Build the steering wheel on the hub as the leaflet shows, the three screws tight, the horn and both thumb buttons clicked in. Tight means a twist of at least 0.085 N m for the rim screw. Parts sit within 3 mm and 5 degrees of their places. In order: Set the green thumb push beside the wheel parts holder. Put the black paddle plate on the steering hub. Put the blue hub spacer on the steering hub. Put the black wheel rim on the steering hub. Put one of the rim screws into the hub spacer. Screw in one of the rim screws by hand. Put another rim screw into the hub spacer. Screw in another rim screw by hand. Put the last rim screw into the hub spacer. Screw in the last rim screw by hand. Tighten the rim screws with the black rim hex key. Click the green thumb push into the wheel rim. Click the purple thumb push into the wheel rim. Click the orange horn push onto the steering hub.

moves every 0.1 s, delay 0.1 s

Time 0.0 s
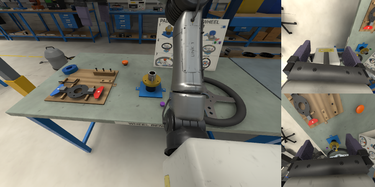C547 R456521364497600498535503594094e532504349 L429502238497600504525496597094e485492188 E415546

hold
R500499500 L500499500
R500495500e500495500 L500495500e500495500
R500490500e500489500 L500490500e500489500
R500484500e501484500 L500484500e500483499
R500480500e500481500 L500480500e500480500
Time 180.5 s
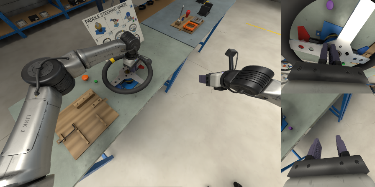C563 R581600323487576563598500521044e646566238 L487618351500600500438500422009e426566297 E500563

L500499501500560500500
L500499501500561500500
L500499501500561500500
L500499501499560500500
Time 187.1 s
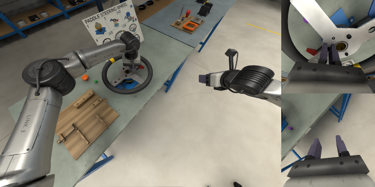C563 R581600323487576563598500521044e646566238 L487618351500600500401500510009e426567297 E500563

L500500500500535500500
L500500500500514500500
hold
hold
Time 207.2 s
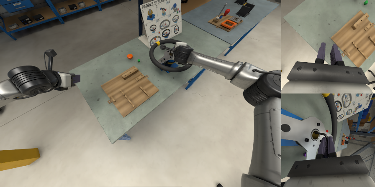C563 R557608386508550586504413549004e606568285 L417601323514576563598500479019e353566237 E500563

R501500491500493500500
hold
hold
hold
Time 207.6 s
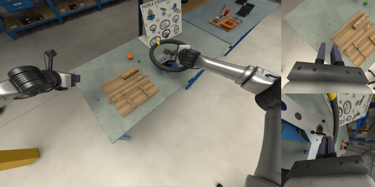C563 R558608381498550587499413550004e612568282 L417601323514576563598500479019e353566237 E500563

hold
hold
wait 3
R501502500499502500500
R501504500499505499500
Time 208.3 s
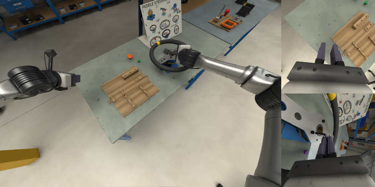C563 R558608381499550587499413550004e612568281 L417601323514576563598500479019e353566236 E500563

R500505499499506498500
R499505499
R500505500
R501505500
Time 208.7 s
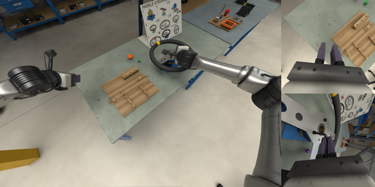C563 R558610381505551586501414551004e611568283 L417601323514576563598500479019e353566236 E500563

R500504500
R501504500
hold
hold
R501501499500506500500
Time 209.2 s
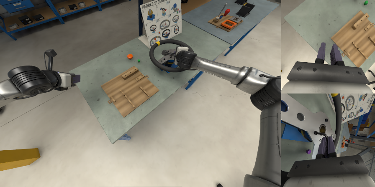C563 R558611381504551586501414551004e611569283 L417601323514576563598500479019e353566236 E500563

R501501497500512500500e491500506
R501501496500516499500
R500501496499517499500
R500502496499517500500
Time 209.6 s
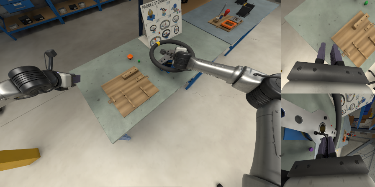C563 R558611380518550585509413549004e608570285 L417601323514576563598500479019e353566236 E500563

R500502496500517500500
R500502497500516500500
R500502497499515500500
R500502498499511501500
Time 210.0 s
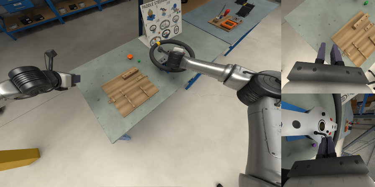C563 R558611378536550578519414546004e601570288 L417601323514576563598500479019e353566236 E500563

R500502499500507501500
R500502500500504500500
hold
R501501502499496500500
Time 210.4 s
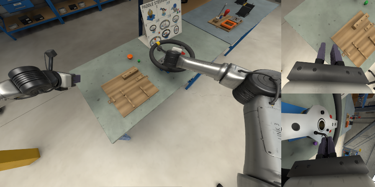C563 R558611378542550576522413545004e598571290 L417601323514576563598500479019e353566237 E500563

R501501503499491501500
R501500502500493500500
R500499501500497500500
R500497500
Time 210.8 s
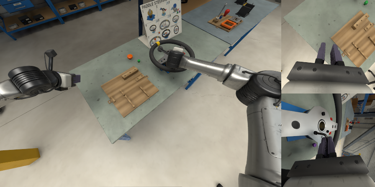C563 R558611378535551579519414547004e601571288 L417601323514576563598500479019e353566236 E500563

R500495500e500493499
R500493500
R500492500
R500494500
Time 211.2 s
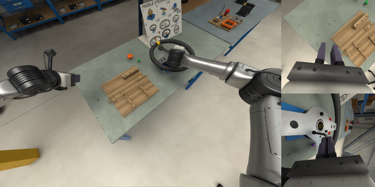C563 R558608378535551579519414547004e601568288 L417600323514576563598500479019e353565236 E500563

hold
hold
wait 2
Re501507500
Re502516499 Le500500500
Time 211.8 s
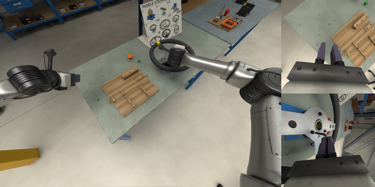C563 R558607379535551579519414547004e601567288 L417600323514576563598500479019e353565236 E500563

Re503522498
Re502527498
Re502526497
Re500527497
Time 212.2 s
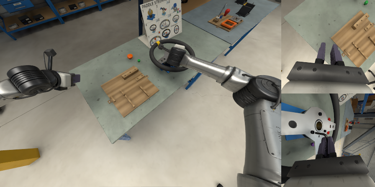C563 R558607379535551578519414547004e602575288 L417600323514576563598500479019e353565236 E500563

Re498527497
Re497525497
hold
hold
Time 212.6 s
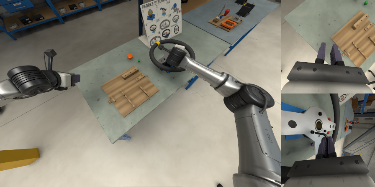C563 R558608378535551578519414547004e602587286 L417600323514576563598500479019e353565237 E500563

hold
hold
hold
R504500505500494500500
R509500511501487500500
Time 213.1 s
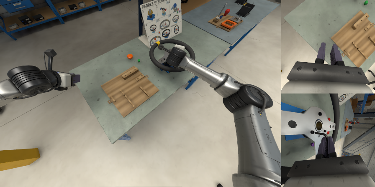C563 R558607379535551579519414547004e602587286 L417600323514576563598500479019e353565236 E500563

R513500515501483499500
R514500515500481500500
R513500515500480500500
R513500515501480500500
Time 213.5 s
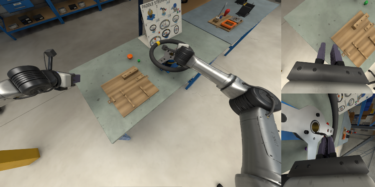C563 R562608384517550585508414550004e608586283 L417600323514576563598500479019e353565236 E500563

R512500515501481500500
R513499514501482500500
R511499512501484500500
R509500508501488500500
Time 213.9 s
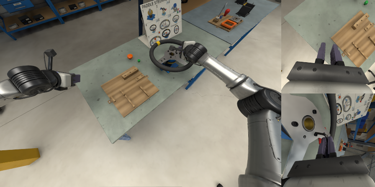C563 R567608390494550587494413549004e612584280 L417600323514576563598500479019e353565236 E500563

R504500504500493501500
hold
hold
R500500500
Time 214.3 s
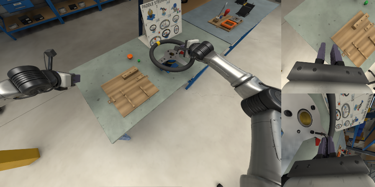C563 R570607392483549586489413548004e614583280 L417600323514576563598500479019e353565236 E500563

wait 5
R500501500
R500503500501500500500
R500505500
R500505500
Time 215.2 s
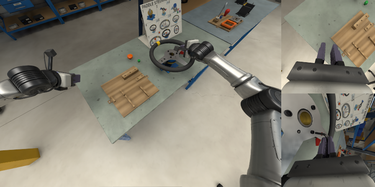C563 R570608392483549586489413547004e614583280 L417600323514576563598500479019e353565236 E500563

R500505500
R500505500
R500505500
hold
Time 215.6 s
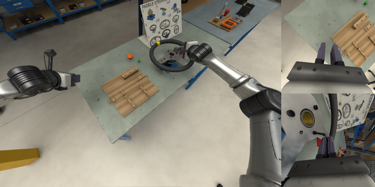C563 R570610392483548586490412547004e614584279 L417600323514576563598500479019e353565236 E500563

hold
hold
R501502499500506499500
R501502497500512499500
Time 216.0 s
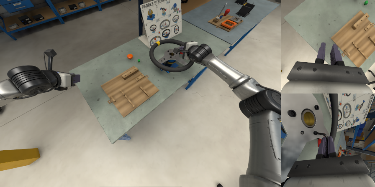C563 R570611392483548586490412547004e614585279 L417600323514576563598500479019e353565236 E500563

R501502497499515499500
R501502496499516500500
R501502496500517500500
R501501496500518500500
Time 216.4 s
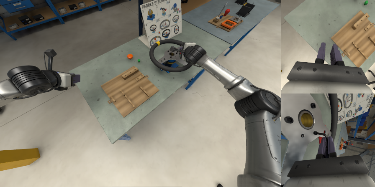C563 R570610391502548588499412548004e612587280 L417600323514576563598500479019e353566236 E500563

R501502496500516500500
R501502497500514501500
R500502498500511501500
R500502499499508500500
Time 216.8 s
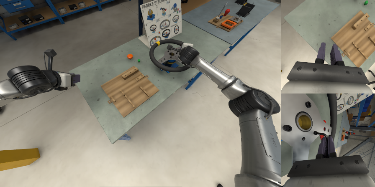C563 R570610389520548586509412547004e608589282 L417600323514576563598500479019e353565236 E500563

hold
R501502500500501500500
R501501502500495500500
R501501503500491500500
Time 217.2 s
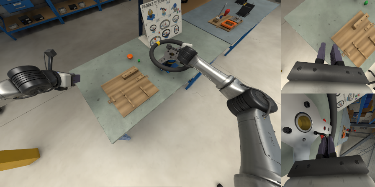C563 R570610389523548585510412547004e606590283 L417600323514576563598500479019e353565236 E500563

R500500502500493500500
R500499501500497500500
R500497501
R500495500
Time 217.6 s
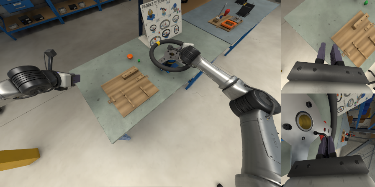C563 R570610390515548586507412548004e608589282 L417600323514576563598500479019e353565236 E500563

R500492500
R500491500
hold
R500498500
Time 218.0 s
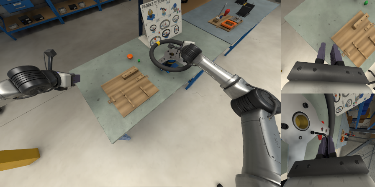C563 R570607390515548586507412548004e609588282 L417600323514576563598500479019e353565236 E500563

hold
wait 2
R489498491495508501500
R478496481489516502500e482491513
R465494473485522504500e471488519
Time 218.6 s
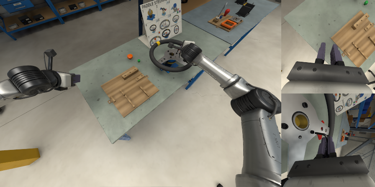C563 R569607389518550584509414550004e607587283 L417600323514576563598500479019e353565237 E500563

R461494469483526506500
R457493465482528509500e458484522
R456492464483529510500e458475520
R456492464484529511500e458471518
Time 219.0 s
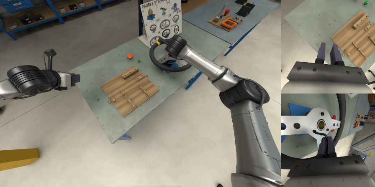C563 R554605376538570561535428560004e594582291 L417600323514576563598500479019e353565237 E500563

R456492465485529513500e461470514
R455492464487529515500e465473510 Le500500500
R453493464489529516500e469477507 Le500501500
R453498465490529517500e474482505
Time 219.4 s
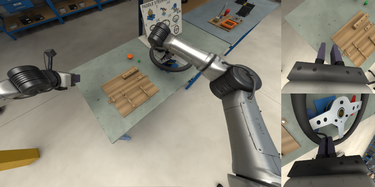C563 R536602361542587528570450551004e579571296 L417600323514576563598500479019e353566237 E500563

R453503466492529518500e481486503
R453511467494529519500e489489501
R453520467495529519500e495501500
R453525468497528520500
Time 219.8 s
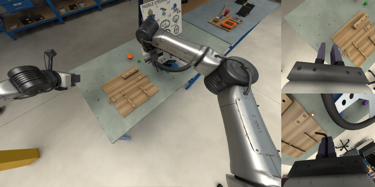C563 R516603347525597503595475521004e571565298 L417600323514576563598500479019e353566236 E500563

R453529469499528520500
R454530471502528519500
R455531472504528519500
R455531473505527518500e502537496
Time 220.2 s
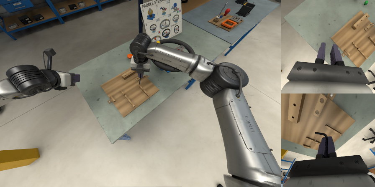C563 R497614335498600498598502482004e571573298 L417600323514576563598500479019e353565236 E500563

R456530473507527518500e496538496
R455529474509527517500
R458529475510526516500
R464525478510523513500
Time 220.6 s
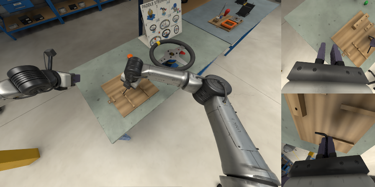C563 R479627324475596514580528448004e569588296 L417600323514576563598500479019e353566237 E500563

R471520483509519510500
R481516489506512506500
R490515494503507503500
R497514498
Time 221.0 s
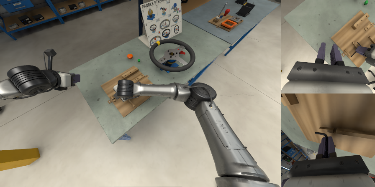C563 R467636317467589533559546433004e563598295 L417600323514577563598500479019e353566237 E500563

R499514499
R500508500
hold
hold
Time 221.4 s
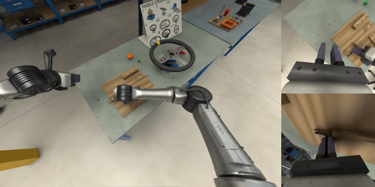C563 R466641316467588534556547432004e562601293 L417600323514576563598500479019e353566237 E500563

hold
R500500500
R500500500500500500510
hold
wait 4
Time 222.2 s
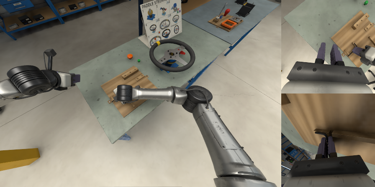C563 R466641316468588534556547432010e562601293 L417600323514576563598500479019e353566236 E500563

hold
hold
R502489498
R507478496
R520474498501496497500
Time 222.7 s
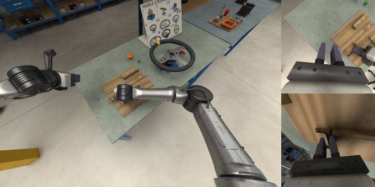C563 R466638315467588534556547432014e563601294 L417600323514576563598500479019e353566237 E500563

R535477501501492493500e529476504
R547480502502490490500e538474502
R553484503502488489500e543475498
R555486503503487489500
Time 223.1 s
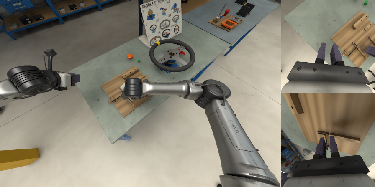C563 R481628315473590533568543440014e573592295 L417600323514576563598500479019e353565236 E500563

R556486503504487489500
R556486503504488488500
R556486504505488488500
R555485505506488489500e545479482
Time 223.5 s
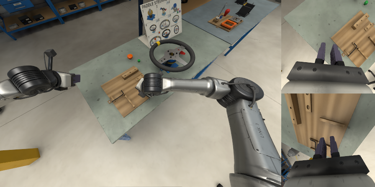C563 R505623317481592534584533456014e592583291 L417600323514576563598500479019e353566236 E500563

R556485504506487490500e545477478
R555485504506487490500
R555485505507488490500
R554485505507488491500
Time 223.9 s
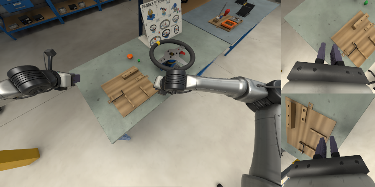C563 R528616319488591540594524476014e611575282 L417600323514576563598500479019e353566236 E500563

R554485504508488492500
R554485505509488492500
R554485505509488492500e538491458
R554484505509488493500e535492454
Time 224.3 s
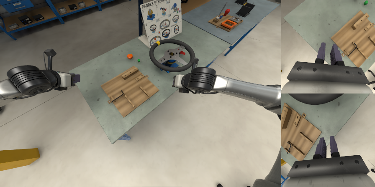C563 R550610321490586549599514495014e628571268 L417600323514576563598500479019e353566236 E500563

R553484505510488493500e533495452
R550486504509488494500e527499454
R545486504509489495500e522498457
R535489503507492497500
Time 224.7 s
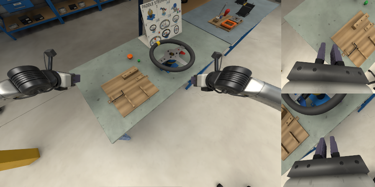C563 R572603323488580558599504514014e641569249 L417600323514576563598500479019e353566237 E500563

R525492502505494498500
R513496502503497499500
R505499501
hold
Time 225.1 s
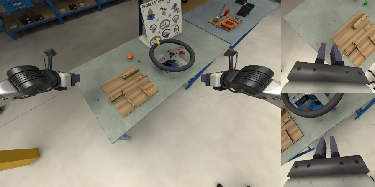C563 R581600324486577563598501521014e646568238 L417600323514576563598500479019e353566237 E500563

hold
B501499499
B506493490
B515481476
B525469461
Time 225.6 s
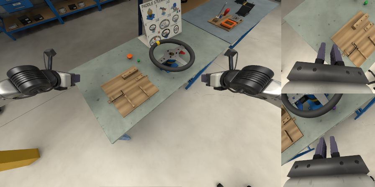C563 R581601323486577563598501521014e647568238 L417600323514577563598500479019e353565237 E500563

B532463452
B534464451
B529472460
B518484476
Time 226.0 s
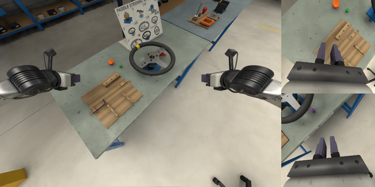C563 R581600324486576563598500521014e646569237 L418600323514576563598500479019e352566236 E500563

hold
hold
hold
hold
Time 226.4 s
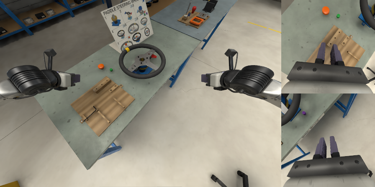C563 R581601324486577563598501521014e646568238 L417600323514577563598500479019e353566237 E500563

hold
hold
hold
L505506510500499500519
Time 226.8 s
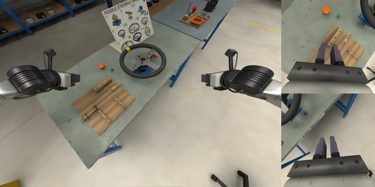C563 R581600324486576563598501521014e646568238 L417600323514576563598500479019e353566236 E500563

L511512523
L517518534501498500500
L519521539502497500500
L521523541502497500500
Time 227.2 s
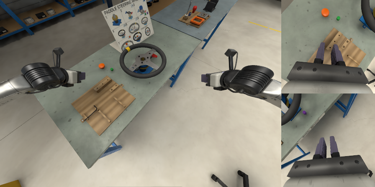C563 R581600324486576563598501521014e646568238 L421604331513576563598500481027e356566245 E500563

L522523542501497500500e526505541
L522523543501497500500e528506540
L521523544502497500500e531508538
L521524543501497500500
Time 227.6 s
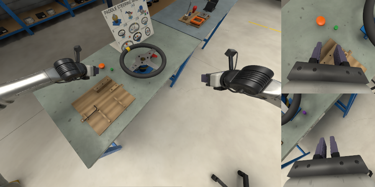C563 R581600324486577563598501521014e646568238 L430614349510575565599500485038e367569262 E500563

R500500500 L521524543501497500500
L521523542502496500500
L520522540
L516521532501498500500
